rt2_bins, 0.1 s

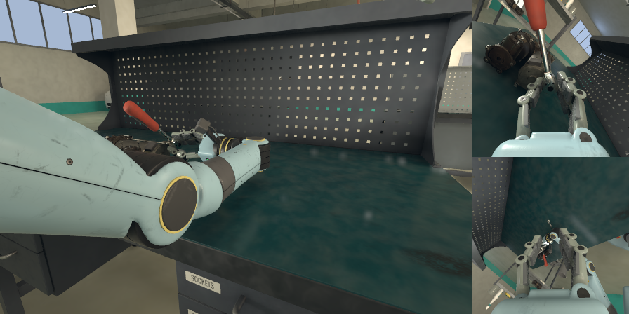R 700 -24 371, 28 40 -87, -69 -55 -47, 34. L 660 460 74, 0 100 0, 76 0 66, 25. Head 26 16. Camera 166 41 214, 87 42 -27, 44 -90 0

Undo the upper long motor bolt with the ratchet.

0 128 128 128 128 128 128 172 128 128 128 128 171 128 216 128 128
